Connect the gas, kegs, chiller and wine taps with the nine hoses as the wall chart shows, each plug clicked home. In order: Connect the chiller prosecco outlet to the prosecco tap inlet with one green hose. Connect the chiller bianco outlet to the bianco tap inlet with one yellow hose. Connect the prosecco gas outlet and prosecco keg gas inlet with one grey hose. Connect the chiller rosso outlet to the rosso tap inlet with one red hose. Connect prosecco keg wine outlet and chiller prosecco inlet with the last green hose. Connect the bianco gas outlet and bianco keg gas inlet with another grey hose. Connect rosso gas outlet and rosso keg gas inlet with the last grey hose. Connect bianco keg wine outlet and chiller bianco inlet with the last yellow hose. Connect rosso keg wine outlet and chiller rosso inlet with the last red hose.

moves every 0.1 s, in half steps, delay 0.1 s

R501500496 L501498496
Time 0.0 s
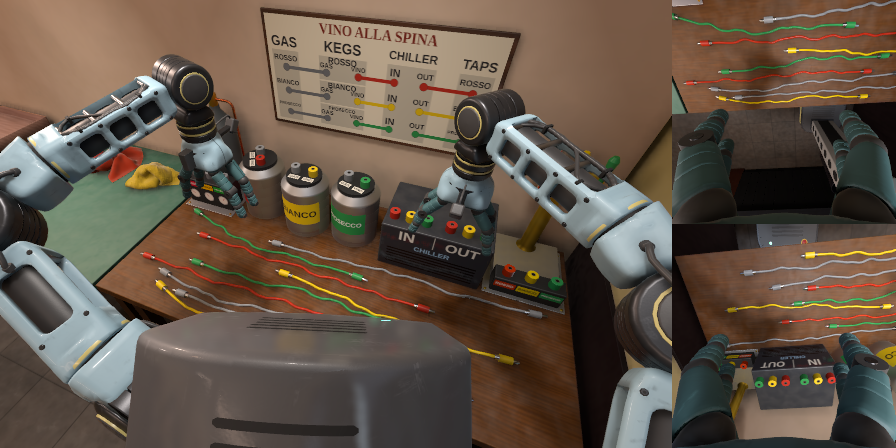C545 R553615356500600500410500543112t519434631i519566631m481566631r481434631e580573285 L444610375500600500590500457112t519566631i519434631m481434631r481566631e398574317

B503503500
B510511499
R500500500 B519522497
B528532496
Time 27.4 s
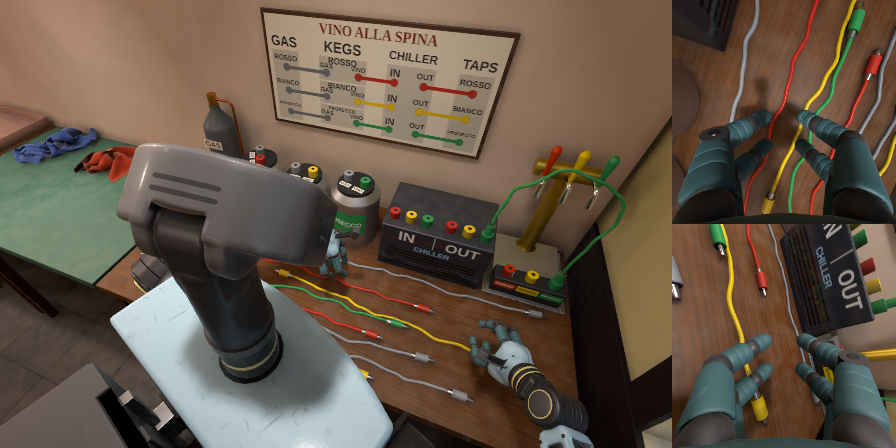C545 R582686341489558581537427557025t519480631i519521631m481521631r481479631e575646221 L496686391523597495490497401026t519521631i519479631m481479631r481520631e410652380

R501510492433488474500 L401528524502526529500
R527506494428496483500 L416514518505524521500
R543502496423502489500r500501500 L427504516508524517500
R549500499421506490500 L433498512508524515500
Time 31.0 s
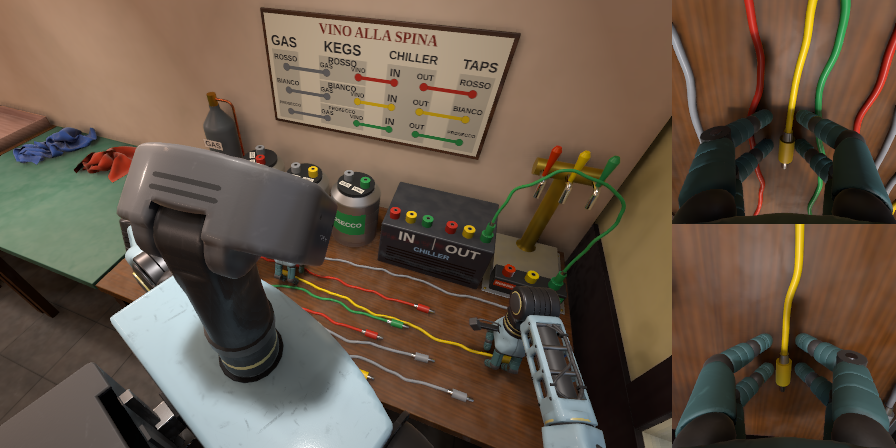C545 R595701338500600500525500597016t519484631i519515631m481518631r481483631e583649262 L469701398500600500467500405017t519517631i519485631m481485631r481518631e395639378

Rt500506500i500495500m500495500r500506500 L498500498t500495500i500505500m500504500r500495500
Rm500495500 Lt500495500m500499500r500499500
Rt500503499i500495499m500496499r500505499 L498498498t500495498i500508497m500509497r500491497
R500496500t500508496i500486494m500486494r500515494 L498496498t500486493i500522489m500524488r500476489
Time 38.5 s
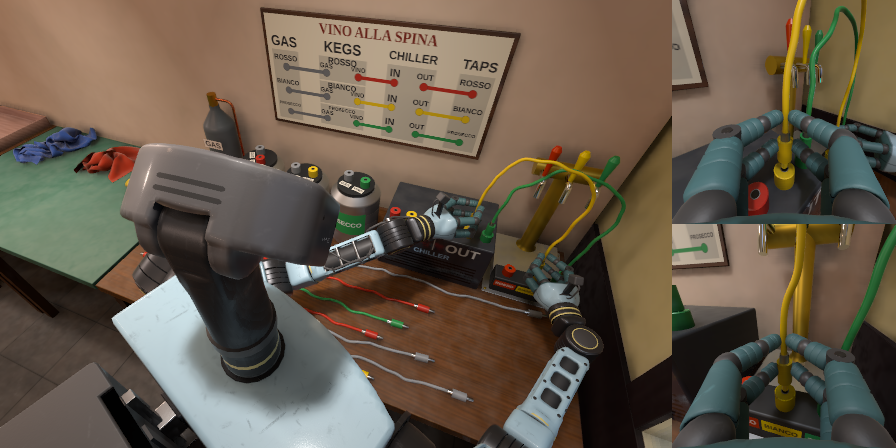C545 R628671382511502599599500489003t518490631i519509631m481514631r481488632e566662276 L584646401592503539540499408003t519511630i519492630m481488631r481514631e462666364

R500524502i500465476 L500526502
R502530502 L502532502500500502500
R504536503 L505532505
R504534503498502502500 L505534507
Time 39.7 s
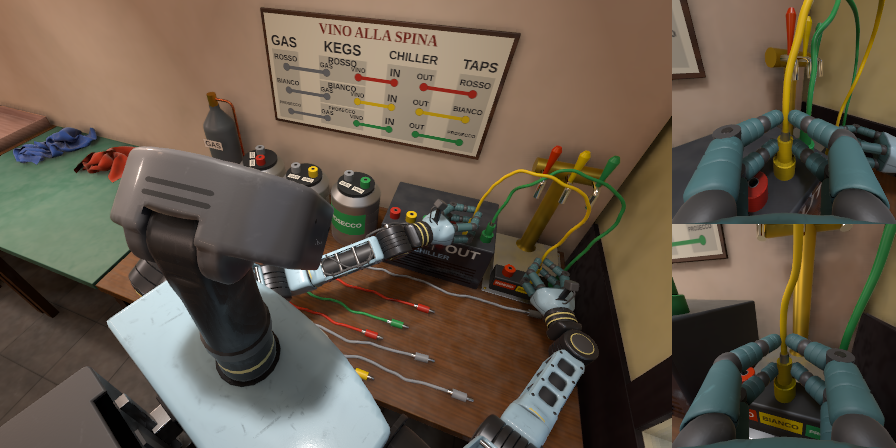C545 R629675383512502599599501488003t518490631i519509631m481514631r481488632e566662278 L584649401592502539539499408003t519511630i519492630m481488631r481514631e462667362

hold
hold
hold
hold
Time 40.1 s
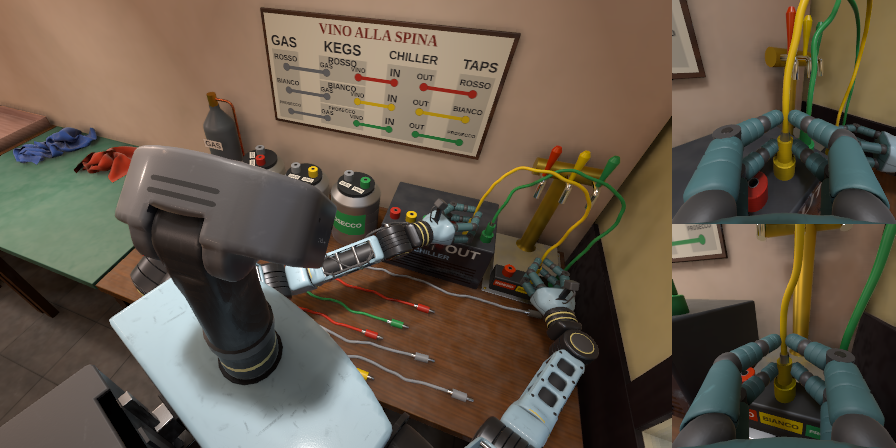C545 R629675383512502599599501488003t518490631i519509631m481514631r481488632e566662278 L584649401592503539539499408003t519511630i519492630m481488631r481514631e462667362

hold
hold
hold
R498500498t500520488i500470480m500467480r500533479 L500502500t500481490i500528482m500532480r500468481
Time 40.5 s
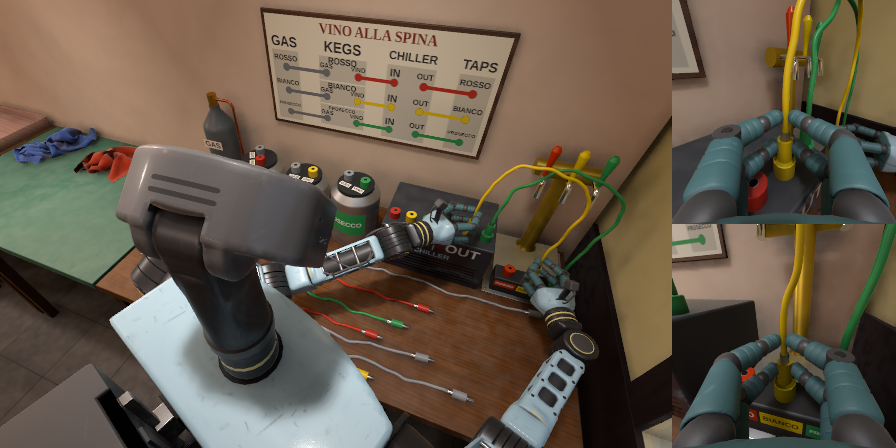C545 R629675383512502599599501488003t518490631i519509631m481514631r481488632e566662278 L584649401592503539539499408003t519511630i519492630m481488631r481514631e462667362

R498498498t500508495i500486492m500483491r500517491 L500500502t500493496i500512493m500516492r500483492e499494510
R498496498t500494499i500505499m500501498r500498498 L500498502t500505500i500494500m500497499r500500499
Rt500490501i500511501m500507500r500492500 L498498500t500509501i500488501m500491500r500506500
R496496485t500489501i500513501m500507500r500491499 L487498494t500510502i500485502m500490500r500506500
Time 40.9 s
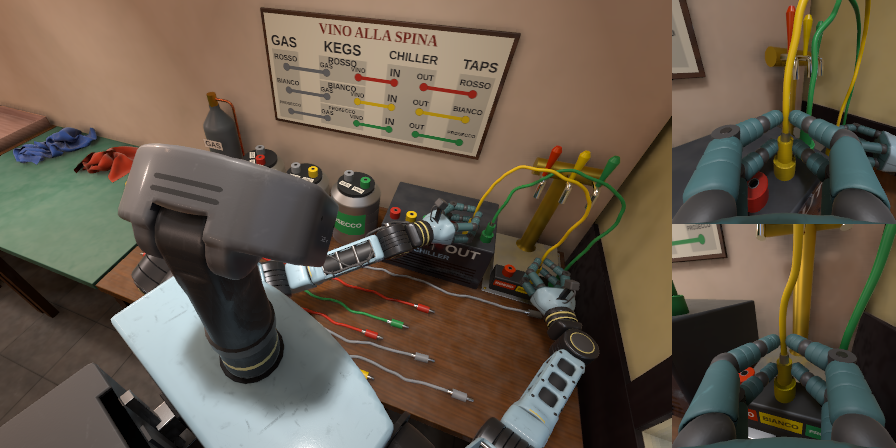C545 R629675383512502599599501488011t518486630i519512630m481516631r481485631e565662277 L584649401592503539539499408010t519515630i519489629m481486630r481517631e461666363

R490494468502500500500m500507500r500492500 L474496486i500489502m500491501r500506501
R480490441506502499500t500498500i500505500m500503500r500497500 L454490469502500498500t500502501i500496501m500497501r500503501
R468488412510508497500i500501500 L442486453503502494500r500501500
R453484390519514495500m500499500r500501500 L437482434503502492500t500499500m500501500r500499500
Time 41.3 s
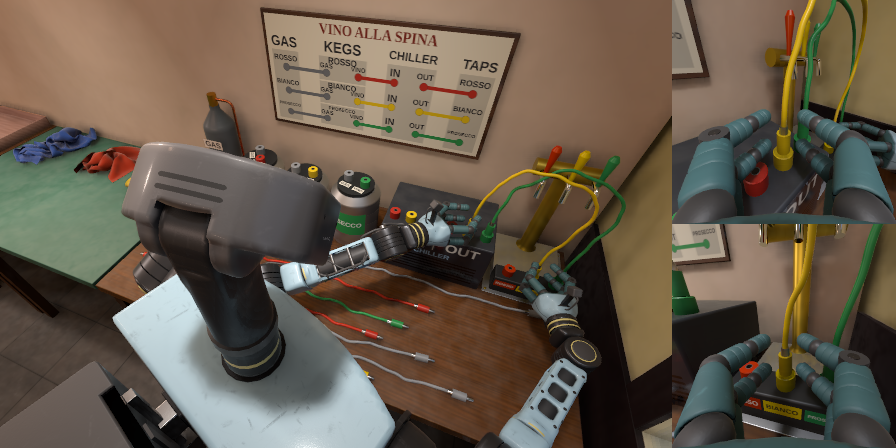C545 R627674374513500599599501487027t518479631i519522631m481522631r481478631e562667269 L579648397592502539539499408026t519521632i519479631m481478631r481522631e456669361

R441480376524518491500i500499500r500501500e406560397 L441478421505502493500e451532461
R439476378521518483500 L445482423508504499500
R446474387512516473500 L449488436513506508500
R461476405498510461500 L447502460517506525500
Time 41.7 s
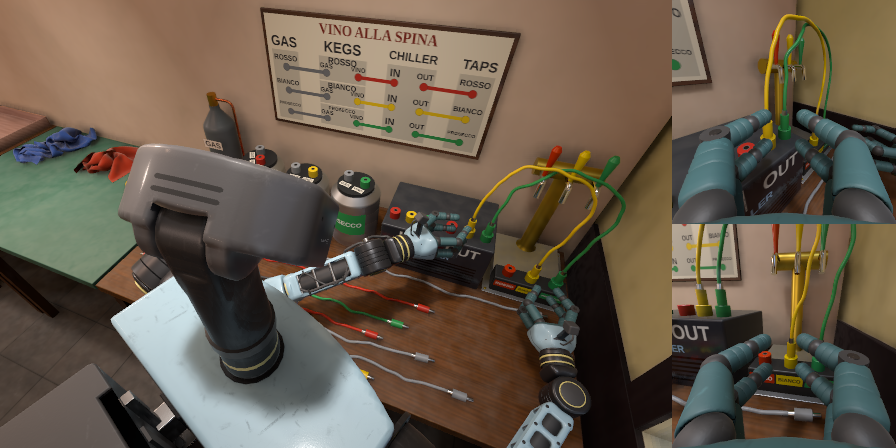C545 R618670354523489597597495477025t518479631i519521631m481521631r481479631e547676252 L569645385593500537537503407025t519521631i519479631m481479631r481521631e447674357

R475476422481506451500 L442518479521506539500
R488478433468502443500 L438528495525508552500
R495478441458500439500 L437534503526508558500
R498478443455498437500 L436536509527508563500
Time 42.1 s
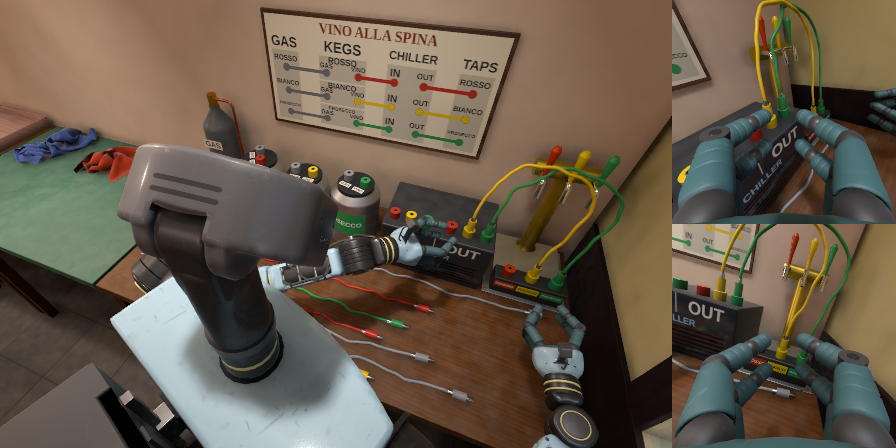C545 R615667342523497597590462478025t518479631i519521631m481521631r481479631e545675238 L560649383592519535531523408025t519521631i519479631m481479631r481520631e439669367

R498476443455498437500 L436536511527508565500e473446575
R498476445455498435500 L434538511527508565500e480446566
R496476445455498435500 L433538512527508565500e488450557
R496478445453498436500 L433538512529506565500e497456546
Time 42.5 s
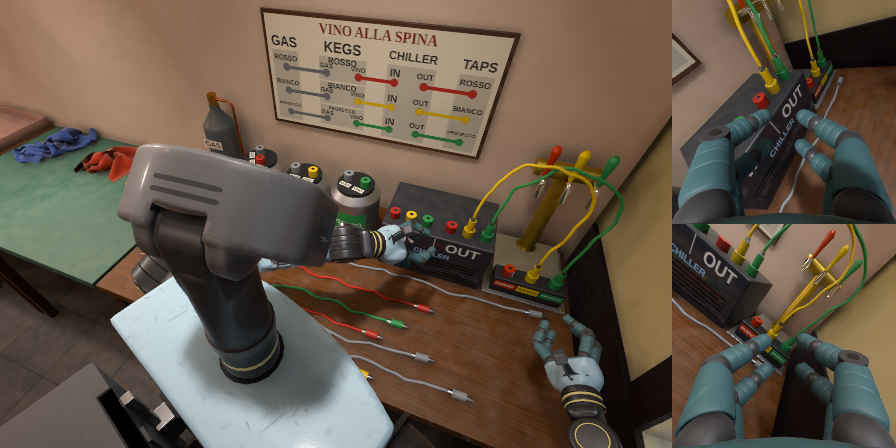C545 R615663332524514596569428493025t518479631i519521631m481521631r481479631e550668225 L549656384582545536514546412025t519521631i519479631m481479631r481520631e435661378

R496478447455500437500 L435536513527506565500
R497480451458500441500 L442534510526506560500
R496482457463500448500 L448530509523506552500
R497486467471500461500 L460524508516504541500
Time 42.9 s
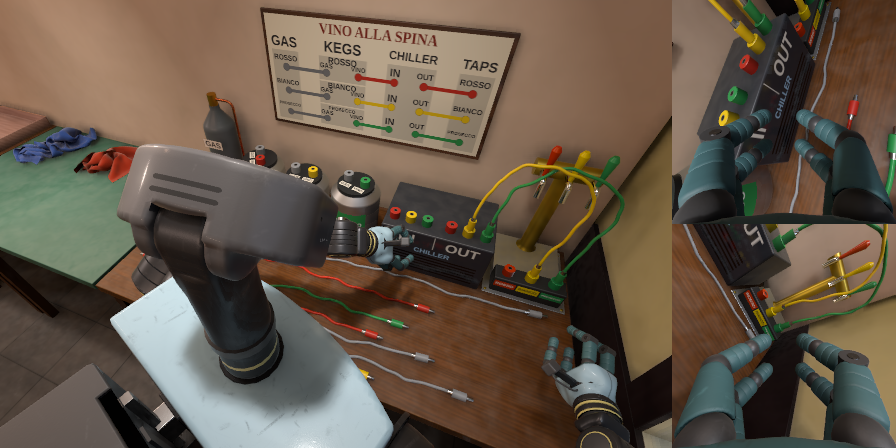C545 R615661324532529590541410514025t518479631i519521631m481521631r481479631e551661215 L539663386564564542493560420025t519521631i519479631m481479631r481520631e435656383

R497490477480500473500 L471516506512502528500
R498494488488500486500 L483508504506500517500
hold
R498498498498500498500
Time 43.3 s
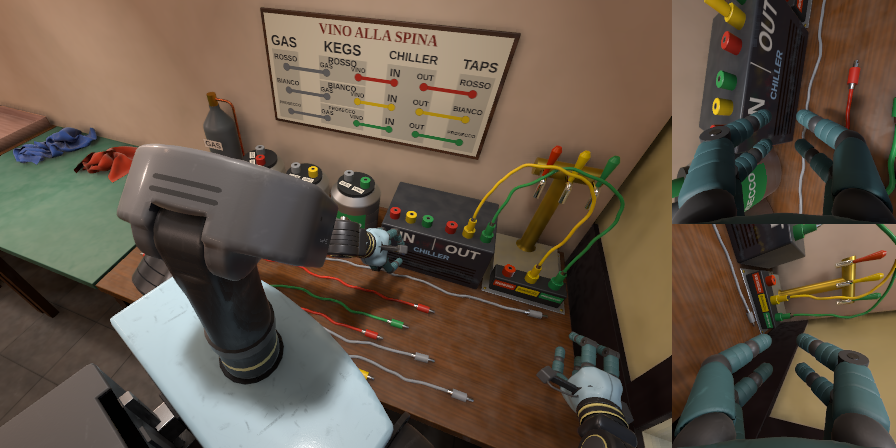C545 R615660321535533588530407523025t518479631i519521631m481521631r481479631e552659213 L535665387556569545484563424025t519521631i519479631m481479631r481520631e436654384

hold
hold
B500500501
B499500508
B497501522
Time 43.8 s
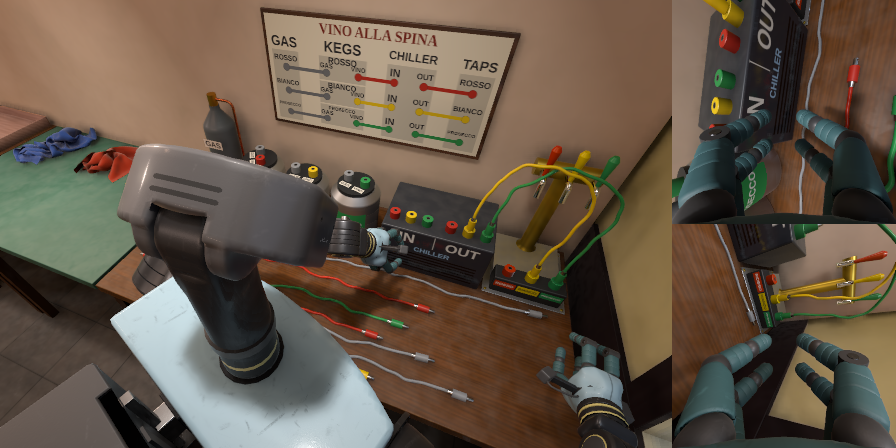C545 R615660321535533588529407523025t518479631i519521631m481521631r481479631e552659213 L535665387556570545484562424025t519521631i519479631m481479631r481520631e436654384

L496500499 B496502538
B494502552
B493502562
B492503568
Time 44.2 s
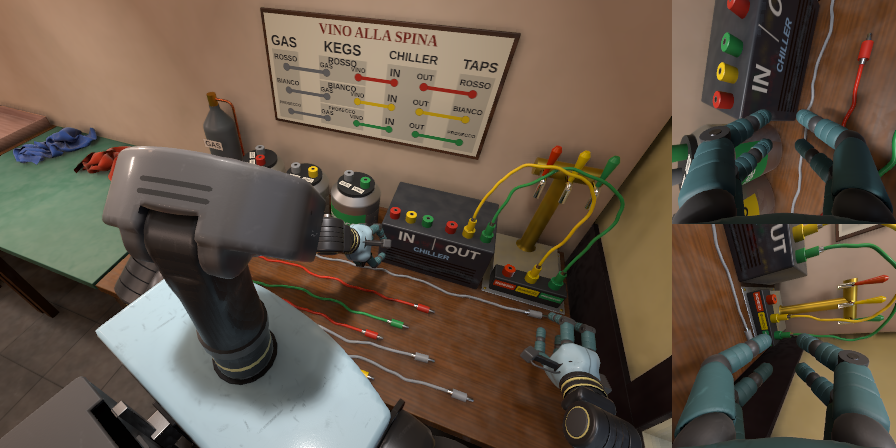C545 R606660338524533591526407527025t518479631i519521631m481521631r481479631e558659224 L519665394550570552494562422025t519521631i519479631m481479631r481520631e418654376

B492503570
B492502568
B493502562
B494502553
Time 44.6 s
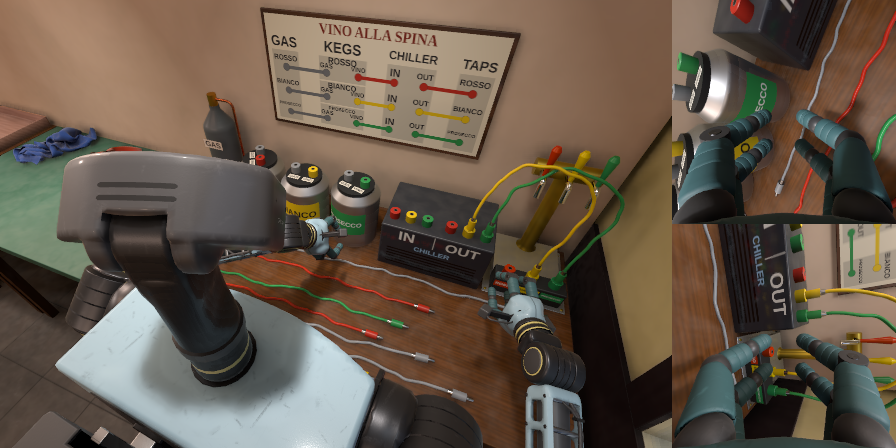C545 R588659363505533594520407531025t518479631i519521631m481521631r481479631e565659242 L491665399538570561510562423025t519521631i519479631m481479631r481520631e397654362

B496502540
B497501525
hold
hold
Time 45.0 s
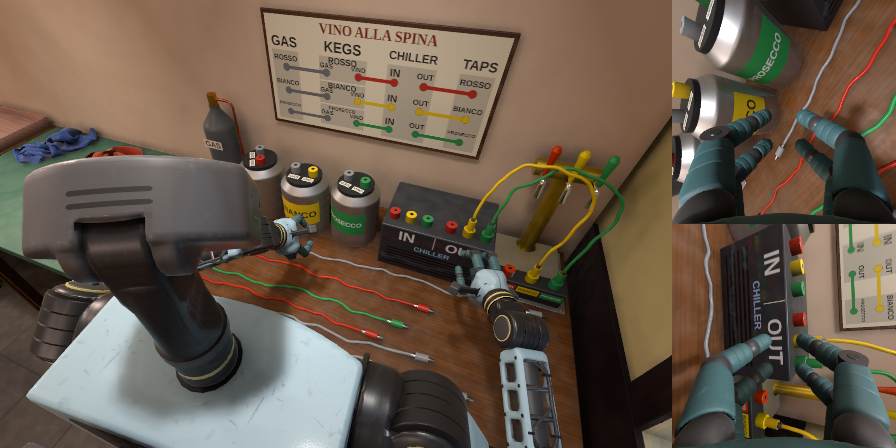C545 R577659374495533594517407534025t518479631i519521631m481521631r481479631e566659249 L477665400531570565518562424025t519521631i519479631m481479631r481520631e389654355

hold
hold
hold
R498498498 L496500499
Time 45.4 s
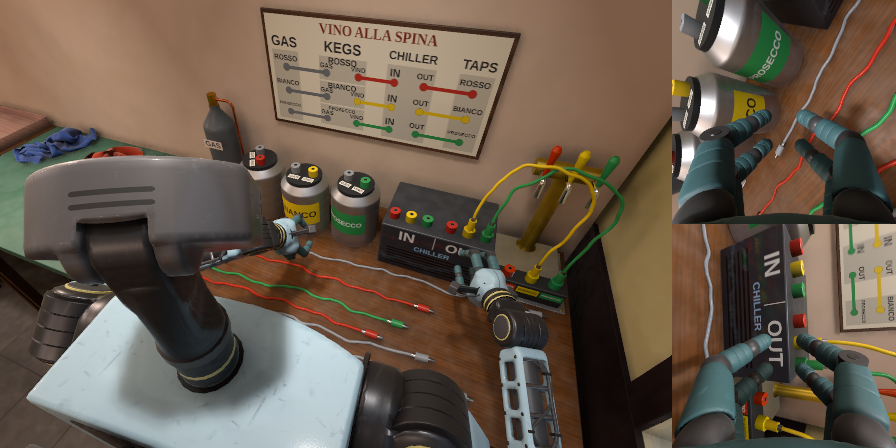C545 R578660374495533594517407533025t518479631i519521631m481521631r481479631e566659249 L477665400531570565518562424025t519521631i519479631m481479631r481520631e389654355

R509504495494500499500 L493504503495502503500
R521512493486502500500 L488510510491506507500
R542524488472504498500 L480520523482512514500
R563536483460508498500 L470532536473518520500
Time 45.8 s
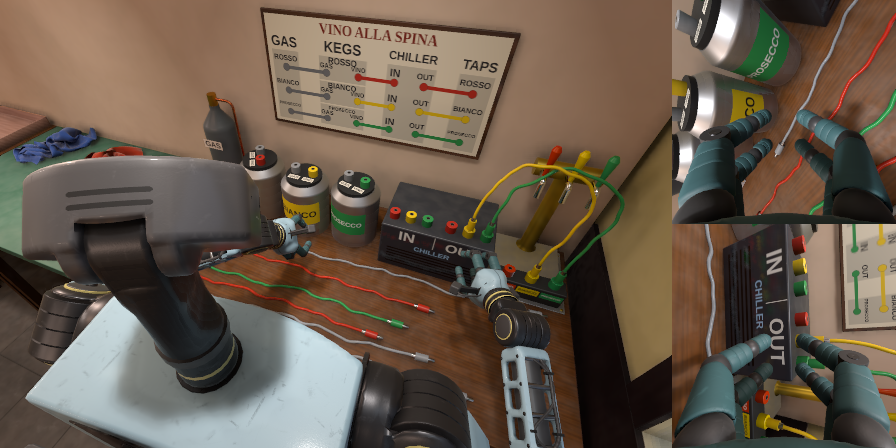C545 R580661373495537593517409538025t518479631i519521631m481521631r481479631e569657249 L476666401531572562515560422025t519521631i519479631m481479631r481520631e388653356

R586548478446510498500 L461542549463524529500
R602558477436512499500 L453550556459526534500
R611562474430512498500 L451552560454528536500
R613564474428512495500 L451552561452530535500
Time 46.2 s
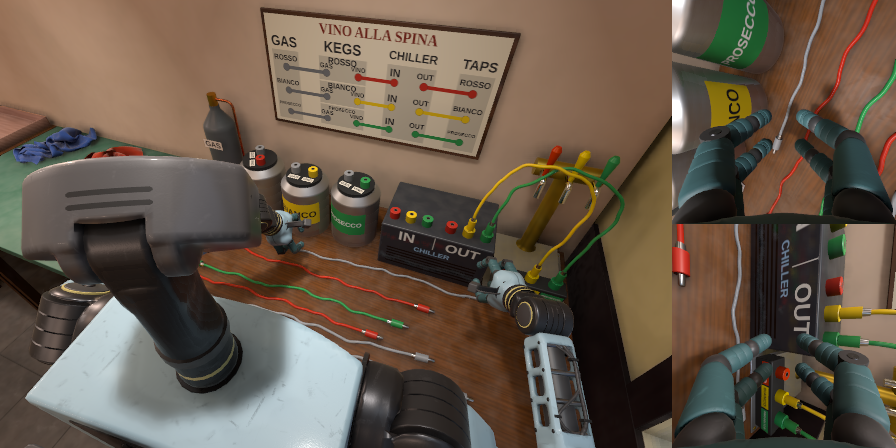C545 R594670370499564577519425563025t518479631i519521631m481521631r481479631e580647255 L470674409524588541495544410025t519521631i519479631m481479631r481520631e389648360

R613564472428514495500 L453554560452530535500
R613562472432514496500 L455556560457530534500
R602558477440514495500 L461554557461526529500
R583552486452510497500 L472552553470520524500
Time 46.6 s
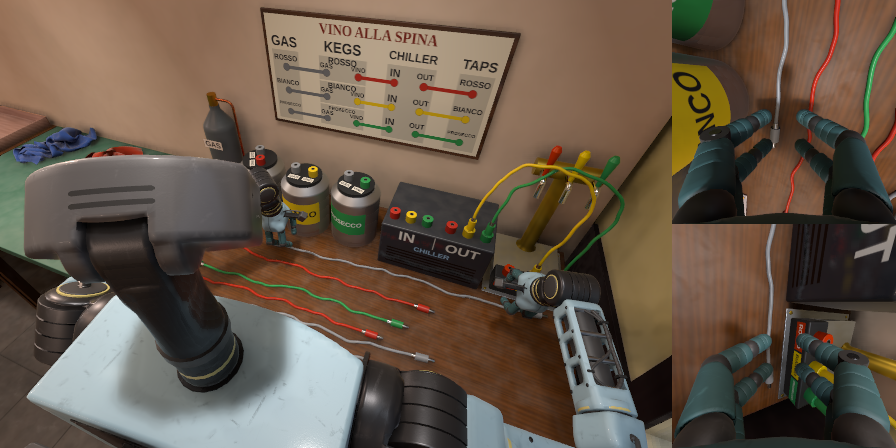C545 R613683365505589545523455586025t518479631i519521631m481521631r481479631e589637269 L462684419509599513472515405025t519521631i519479631m481479631r481520631e399643366

R553542496468506497500 L482542542482512515500
R528532504480502497500 L490532529490508511500
L494516515
hold
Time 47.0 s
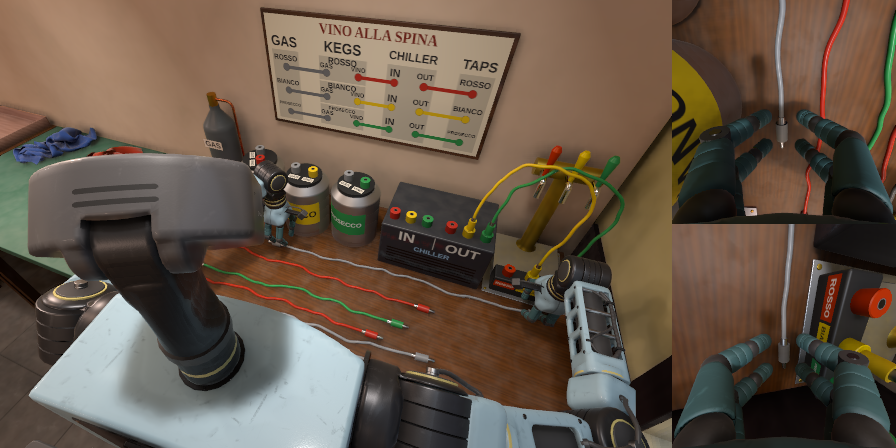C545 R623690364507596527526472592025t518479631i519521631m481521631r481479631e588639279 L459691426501600500464500407025t519521631i519479631m481479631r481520631e407640369

L498502502
R496500499500500500500 L498500500
hold
hold
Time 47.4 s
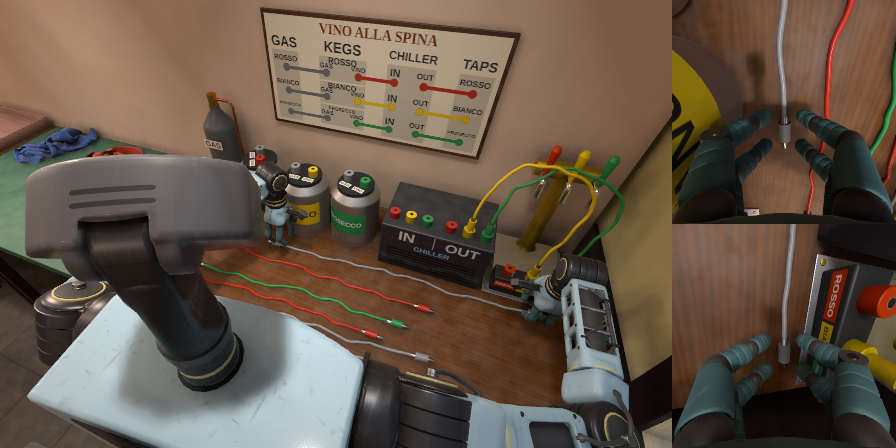C545 R623691364507596526526473593025t518479631i519521631m481521631r481479631e588639279 L459692426500600500464500407025t519521631i519479631m481479631r481520631e408640369

hold
hold
hold
R496498499
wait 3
R499504504500498500500 L498508498500502500500
R501514508500496500500 L497518495498504500500
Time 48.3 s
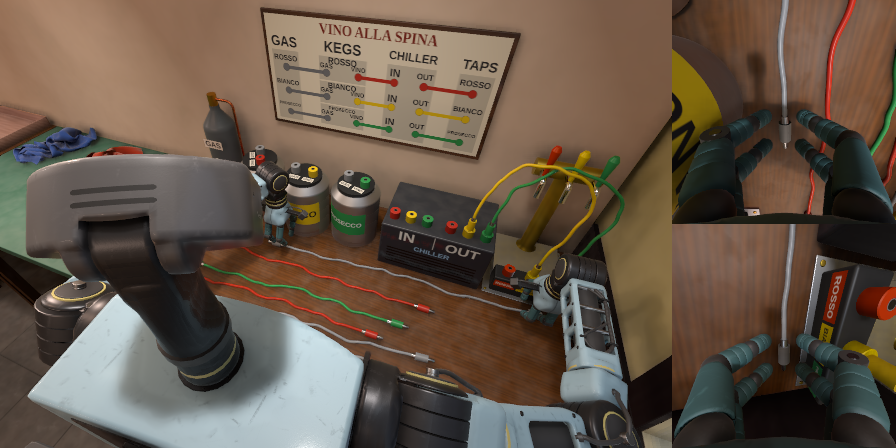C545 R623691365507596526526473593025t518479631i519521631m481521631r481479631e588639280 L459692426500600500464500407025t519521631i519479631m481479631r481520631e408640369

R503528510500494500500 L497532495
R503538508 L497540495500504500500
R501538504 L499540496
R500530500500498498500 L499534496
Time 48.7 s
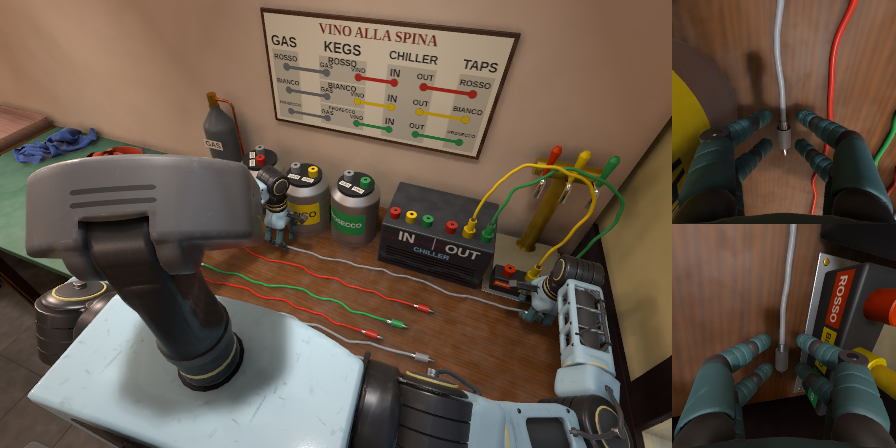C545 R624696367506596527523473593025t518479631i519521631m481521631r481479631e587642283 L459697426500600500462500408025t519521631i519479631m481479631r481520631e408642368

R496518499 L498520498
R496508497
hold
hold
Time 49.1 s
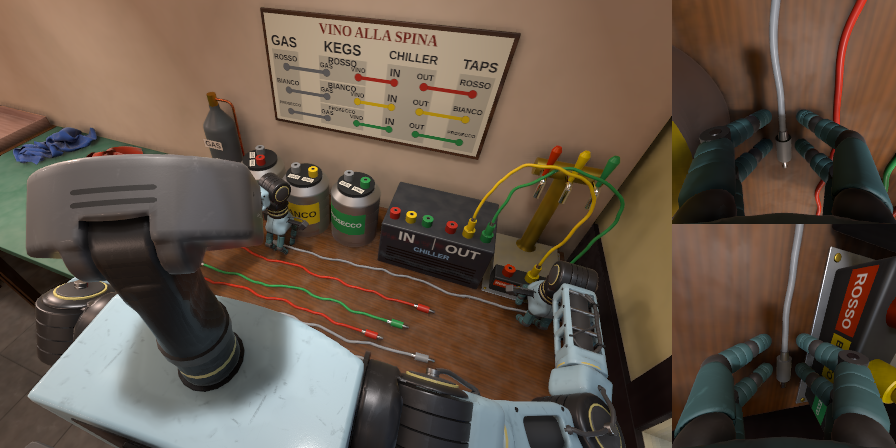C545 R624699367507596527522473594025t518479631i519521631m481521631r481479631e586643283 L459701426500600500461500408025t519521631i519479631m481479631r481520631e409643368

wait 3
L498502500t500500499
hold
hold
R498498500
Lt500500501
hold
hold
R498500502502506500500t500504500i500495500m500496500r500505500 L496502497500496498500t500495500i500505500m500510500r500494500
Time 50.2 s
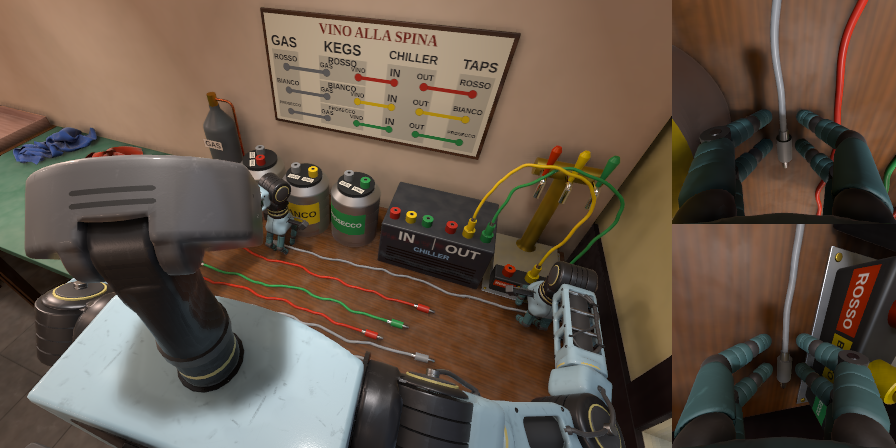C545 R624699367507596527522473594025t518479631i519521631m481521631r481479631e586643283 L459701426500600500461500408025t519521631i519480631m481479631r481521631e409643368

R500502502502510500500 L498502498500492498500t500494500
R500502502t500504500m500496500r500505500 Li500505500m500505500
R498502500498504500500t500504500i500496500m500496500r500504500 Lt500494500i500505500m500505500r500494500
R497500495492502503500t500503499i500495498m500495498r500505498 Lt500495500i500505500m500501500r500499500
